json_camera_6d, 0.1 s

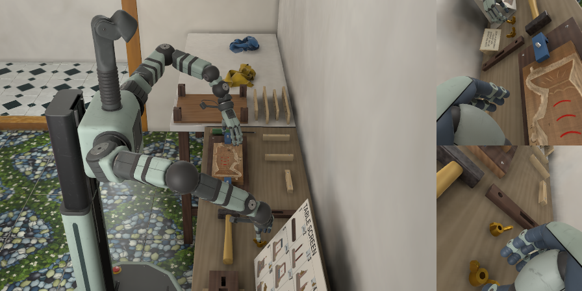R 143 299 1679, 0 84 54, 31 -51 80, 36, tips 13 15 105, 18 63 105, 4 64 105, -10 64 103. L 46 -31 2031, 1 84 54, -47 -47 75, 81, tips 12 10 103, 18 -89 104, 4 -90 106, -11 -90 103. Base. Camera 1217, 0 -84 -54
{"right": {"position": [0.143, 0.299, 1.679], "rotation": [-0.951, -0.171, 0.259, 0.310, -0.515, 0.799], "gripper": 0.036, "thumb": [0.013, 0.015, 0.105], "index": [0.018, 0.063, 0.105], "middle": [0.004, 0.064, 0.105], "ring": [-0.010, 0.064, 0.103]}, "left": {"position": [0.046, -0.031, 2.031], "rotation": [-0.883, 0.259, -0.392, -0.470, -0.472, 0.746], "gripper": 0.081, "thumb": [0.012, 0.010, 0.103], "index": [0.018, -0.089, 0.104], "middle": [0.004, -0.090, 0.106], "ring": [-0.011, -0.090, 0.103]}, "base": [0.000, 0.000, 0.000]}

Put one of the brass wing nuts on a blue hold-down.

{"right": {"position": [0.142, 0.304, 1.683], "rotation": [-0.952, -0.169, 0.255, 0.306, -0.515, 0.801], "gripper": 0.035, "thumb": [0.013, 0.016, 0.105], "index": [0.018, 0.063, 0.105], "middle": [0.004, 0.064, 0.105], "ring": [-0.010, 0.064, 0.103]}, "left": {"position": [0.046, -0.031, 2.031], "rotation": [-0.883, 0.260, -0.392, -0.470, -0.473, 0.745], "gripper": 0.081, "thumb": [0.012, 0.010, 0.103], "index": [0.018, -0.089, 0.104], "middle": [0.004, -0.090, 0.106], "ring": [-0.011, -0.089, 0.103]}, "base": [0.000, 0.000, 0.000]}
